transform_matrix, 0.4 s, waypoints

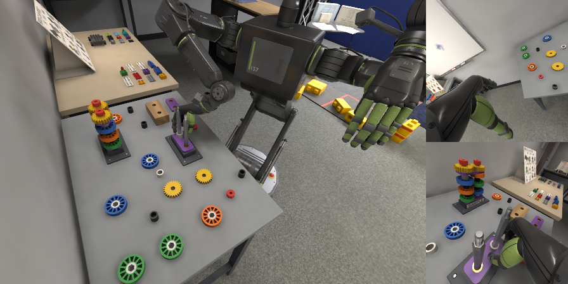R 479 -128 56, 40 -1 -91, -3 -100 0, 19, tips 15 23 124, 15 71 126, 6 43 73, -10 40 64, -22 38 57. L 418 328 308, 0 0 -100, -100 0 0, 96, tips 15 12 123, 21 -106 124, 4 -106 125, -13 -107 122, -28 -104 102. Base. Camera 874 250 565, -60 -36 -71, -57 82 7
right matrix: 0.914 -0.031 0.404 0.479 -0.029 -1.000 -0.011 -0.128 0.405 -0.001 -0.914 0.056; gripper: 0.019; thumb: 0.015 0.023 0.124; index: 0.015 0.071 0.126; middle: 0.006 0.043 0.073; ring: -0.010 0.040 0.064; little: -0.022 0.038 0.057
left matrix: -0.001 -1.000 -0.004 0.418 -1.000 0.001 -0.003 0.328 0.003 0.004 -1.000 0.308; gripper: 0.096; thumb: 0.015 0.012 0.123; index: 0.021 -0.106 0.124; middle: 0.004 -0.106 0.125; ring: -0.013 -0.107 0.122; little: -0.028 -0.104 0.102
base: 0.000 0.000 0.000

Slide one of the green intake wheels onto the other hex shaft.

right matrix: 0.911 -0.031 0.411 0.479 -0.027 -1.000 -0.015 -0.129 0.411 0.003 -0.912 0.216; thumb: 0.015 0.022 0.124; middle: 0.006 0.044 0.075; ring: -0.010 0.040 0.065; little: -0.021 0.039 0.060
